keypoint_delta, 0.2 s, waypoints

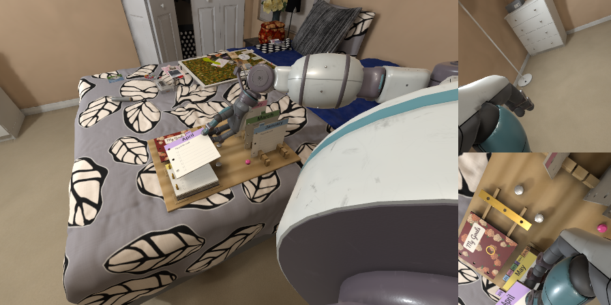R -75 451 544, -87 27 -41, 22 96 17, 0, tips 21 49 152, 33 67 155, 8 67 154. L -712 224 -61, 0 100 0, 87 0 -50, 119, tips 22 14 152, 30 -130 154, 6 -130 154. Base. Head -60 45. Camera 1298, 0 71 71, 100 0 0

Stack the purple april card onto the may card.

R488532496500497497503505497t502517493i498491497m500493496 L500500499500499501500499501 B500500500 E501500
